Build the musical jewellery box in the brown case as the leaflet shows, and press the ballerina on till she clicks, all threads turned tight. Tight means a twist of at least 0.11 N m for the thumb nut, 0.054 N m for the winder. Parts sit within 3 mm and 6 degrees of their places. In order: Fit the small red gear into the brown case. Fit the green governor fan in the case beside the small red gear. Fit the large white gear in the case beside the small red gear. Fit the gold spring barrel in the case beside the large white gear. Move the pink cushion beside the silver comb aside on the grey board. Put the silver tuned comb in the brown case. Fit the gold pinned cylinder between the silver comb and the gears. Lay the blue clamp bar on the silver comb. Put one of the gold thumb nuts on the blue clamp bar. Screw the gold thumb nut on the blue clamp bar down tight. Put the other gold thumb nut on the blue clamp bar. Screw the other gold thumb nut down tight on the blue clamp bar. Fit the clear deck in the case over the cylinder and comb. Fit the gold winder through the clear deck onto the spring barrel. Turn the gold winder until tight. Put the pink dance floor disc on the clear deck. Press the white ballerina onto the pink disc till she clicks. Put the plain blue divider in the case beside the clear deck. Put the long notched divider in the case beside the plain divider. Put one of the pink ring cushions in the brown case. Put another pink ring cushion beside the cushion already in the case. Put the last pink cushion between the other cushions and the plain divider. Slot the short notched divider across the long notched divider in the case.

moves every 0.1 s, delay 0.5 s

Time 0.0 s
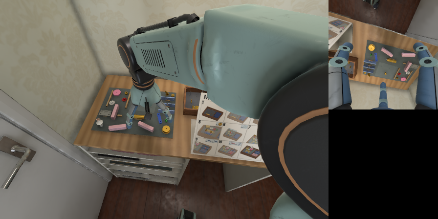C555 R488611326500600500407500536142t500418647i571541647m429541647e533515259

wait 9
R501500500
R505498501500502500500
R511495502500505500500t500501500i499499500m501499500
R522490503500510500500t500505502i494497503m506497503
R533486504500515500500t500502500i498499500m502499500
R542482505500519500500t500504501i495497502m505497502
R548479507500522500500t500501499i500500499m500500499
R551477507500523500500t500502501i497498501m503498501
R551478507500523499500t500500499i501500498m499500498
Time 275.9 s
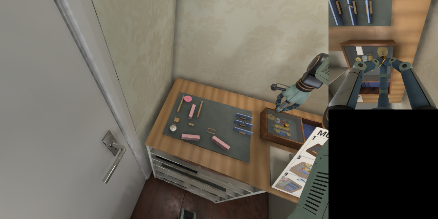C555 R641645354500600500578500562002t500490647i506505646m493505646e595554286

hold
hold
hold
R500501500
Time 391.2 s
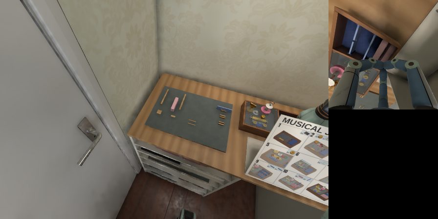C555 R649650326501600502463503407005t500493634i506505634m486508633e599539272

R501493500500496500500m505497499
R503492501500492499500t500500499i500499499m503499499
R504493501500489499500t500497499i502501499m499501498
R505495501500486500500t500492498i506503498m495503498
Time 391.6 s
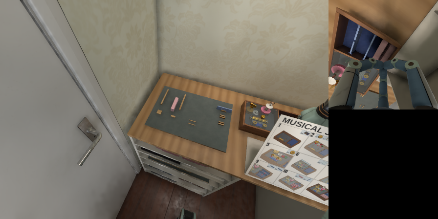C555 R650649326501600502463502407000t500493634i506505634m491505633e599539272

R505496502500484500500t500496499i504502499m497502499
R505497502499484500500t500492500i507504500m493504500
R505498501499484500500t500495500i505503500
R506499501500483500500t500493500i507503500m493504500
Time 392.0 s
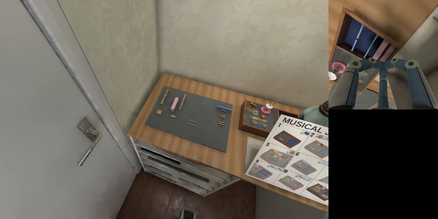C555 R650647327501600502471503404000t500492634i507505634m493504634e598539272

R506499501500483500500i504502500
R505499502500484499500t500494500i506503500m494504500
R505499502500484499500
R505500502499484500500t500494500i506504500m494503500
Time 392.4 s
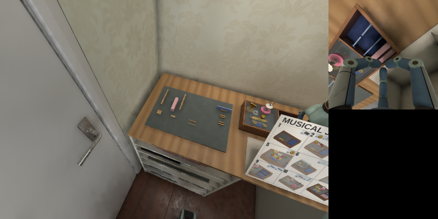C555 R652645327501600502494502400014t500485633i513508633m488507633e599539272

R506500501499483500500i504502500
R506500501500483500500t500494500i506503500m494503500
R505500501500484500500i504502500m496502500
R505500502500484500500t500493502i506504502m494504502
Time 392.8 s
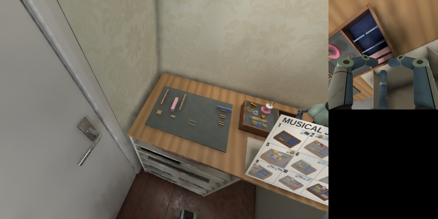C555 R655644328501600502519502402028t500478633i519511633m481511633e600541272

R505501502500483500500t500495503i506504505m494504505
R506501501500483499500t500494506i506503506m494504506
R506501501500484499500i505503506m495503506
R505502501499484500500t500495506i504502505m496502505
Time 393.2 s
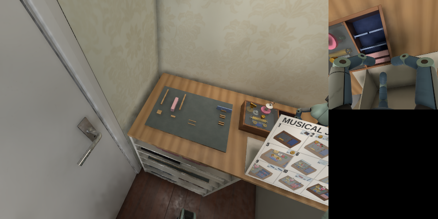C555 R657644328500600501545501411043t500471633i526514633m475514633e602543273

R505502501499484500500t500496504i503502504m497501504
R506503502500484500500t500494507i504502506m496502506
R505504502500484500500t500496504i502501504m498501504
R505505501500484500500t500494503i504503503m496503503
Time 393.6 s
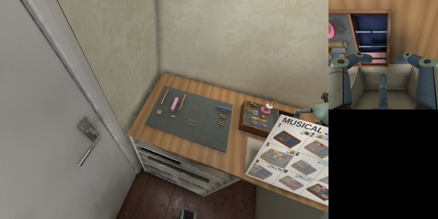C555 R660645329501600501564500423057t500464637i532518638m468519638e603544273

R505506501500485500500t500497501i502502501m498502501
R504507501500488500500t500495501i504503501m496503501
R503509501500490500500
R502509501500494500500m497501500
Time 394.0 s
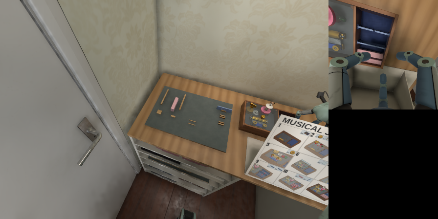C555 R662646330500600500582500443070t500457646i538521645m462521645e605548274

R501509501500497500500
Ri501500500
R500502500
hold
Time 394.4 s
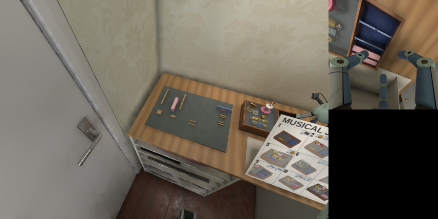C555 R664649330500600500592500460079t500452647i541524647m459524647e607551275

hold
R500505500
R499511500
R499516501
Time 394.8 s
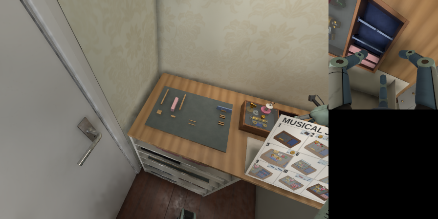C555 R664651330500600500593500463081t500452647i542524647m458524647e607552276

R499516501
R499512498
R498506495
R498501495
R498499496
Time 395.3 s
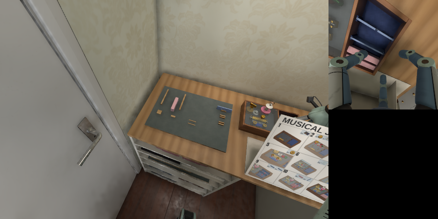C555 R664655330500600500593500463082t500452647i542524647m457524647e608553276

Rt500499500
hold
hold
R500499500
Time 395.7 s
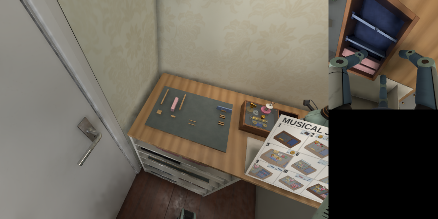C555 R663658329500600500593500462081t500452647i542524647m457524647e608554276

hold
R500499499
R500499499
R500499499
hold
